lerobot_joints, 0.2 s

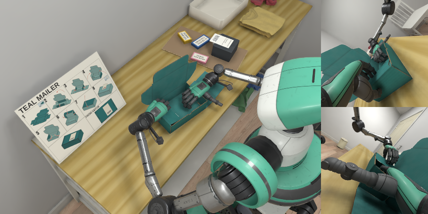R joints 37 37 -39 84 107 -65 -77, 476 -76 -9, -1 45 -89, 3 89 45, 67, tips 122 1 31, 23 80 105, 5 84 111, -13 79 106, -32 69 91. L joints 31 40 -26 99 94 -58 -76, 516 98 60, 35 -38 -86, 1 92 -40, 41, tips 15 -21 124, 21 -78 125, 4 -76 125, -12 -74 122, -27 -76 109. Torso joints 231. Base. Camera -33 614 1149, 43 -40 -81, -67 -74 1
{"right_j1.pos": 37.2, "right_j2.pos": 37.2, "right_j3.pos": -39.2, "right_j4.pos": 84.4, "right_j5.pos": 107.4, "right_j6.pos": -65.4, "right_j7.pos": -77.1, "right_grip.pos": 69, "right_thumb_x.pos": 121.9, "right_thumb_y.pos": 0.7, "right_thumb_z.pos": 31.4, "right_index_x.pos": 23.4, "right_index_y.pos": 80.3, "right_index_z.pos": 104.7, "right_middle_x.pos": 4.8, "right_middle_y.pos": 84.3, "right_middle_z.pos": 111.0, "right_ring_x.pos": -13.4, "right_ring_y.pos": 78.6, "right_ring_z.pos": 105.6, "right_little_x.pos": -31.6, "right_little_y.pos": 68.8, "right_little_z.pos": 90.9, "left_j1.pos": 31.1, "left_j2.pos": 39.5, "left_j3.pos": -26.5, "left_j4.pos": 99.4, "left_j5.pos": 94.2, "left_j6.pos": -58.5, "left_j7.pos": -76.2, "left_grip.pos": 43, "left_thumb_x.pos": 15.5, "left_thumb_y.pos": -20.7, "left_thumb_z.pos": 124.3, "left_index_x.pos": 20.9, "left_index_y.pos": -78.4, "left_index_z.pos": 125.0, "left_middle_x.pos": 4.1, "left_middle_y.pos": -75.7, "left_middle_z.pos": 124.9, "left_ring_x.pos": -12.4, "left_ring_y.pos": -73.8, "left_ring_z.pos": 121.9, "left_little_x.pos": -27.4, "left_little_y.pos": -76.0, "left_little_z.pos": 109.2, "t1.pos": 230.6, "forward.pos": 0.0, "left.pos": 0.0, "turn_left.pos": 0.0}

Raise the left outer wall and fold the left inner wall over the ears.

{"right_j1.pos": 36.7, "right_j2.pos": 36.4, "right_j3.pos": -39.2, "right_j4.pos": 82.5, "right_j5.pos": 108.3, "right_j6.pos": -65.9, "right_j7.pos": -78.5, "right_grip.pos": 69, "right_thumb_x.pos": 121.7, "right_thumb_y.pos": 0.8, "right_thumb_z.pos": 31.8, "right_index_x.pos": 23.5, "right_index_y.pos": 80.8, "right_index_z.pos": 105.4, "right_middle_x.pos": 4.8, "right_middle_y.pos": 84.3, "right_middle_z.pos": 111.0, "right_ring_x.pos": -13.5, "right_ring_y.pos": 78.5, "right_ring_z.pos": 105.5, "right_little_x.pos": -32.2, "right_little_y.pos": 69.4, "right_little_z.pos": 91.7, "left_j1.pos": 34.5, "left_j2.pos": 41.0, "left_j3.pos": -32.2, "left_j4.pos": 103.0, "left_j5.pos": 80.7, "left_j6.pos": -56.7, "left_j7.pos": -69.4, "left_grip.pos": 24, "left_thumb_x.pos": 14.5, "left_thumb_y.pos": -25.1, "left_thumb_z.pos": 123.5, "left_index_x.pos": 20.4, "left_index_y.pos": -73.6, "left_index_z.pos": 124.5, "left_middle_x.pos": 4.1, "left_middle_y.pos": -73.3, "left_middle_z.pos": 125.1, "left_ring_x.pos": -12.4, "left_ring_y.pos": -71.4, "left_ring_z.pos": 121.9, "left_little_x.pos": -27.4, "left_little_y.pos": -73.0, "left_little_z.pos": 109.2, "t1.pos": 229.9, "forward.pos": 0.0, "left.pos": -0.1, "turn_left.pos": 0.0}
